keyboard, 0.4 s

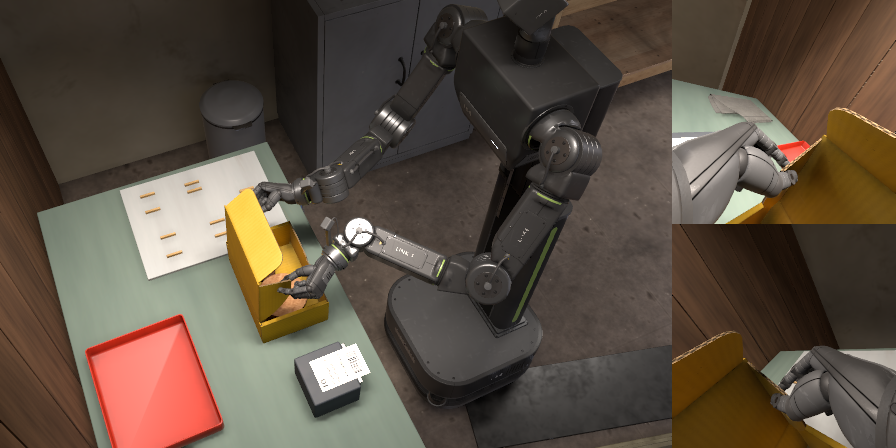R -163 1349 985, -68 36 -64, -69 0 72, 0, tips 14 34 103, 14 47 105, 6 38 53, -9 35 47, -18 35 43. L -78 1350 789, -93 36 -4, -5 0 100, 0, tips 14 -33 104, 14 -46 105, 5 -37 53, -9 -35 47, -18 -35 43. Base. Camera 1547, 2 82 58, 100 -3 0

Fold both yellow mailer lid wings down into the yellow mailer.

R> d31 f33 w14 q2 L> d31 f33 w14 e2 B -1 1 -0.1
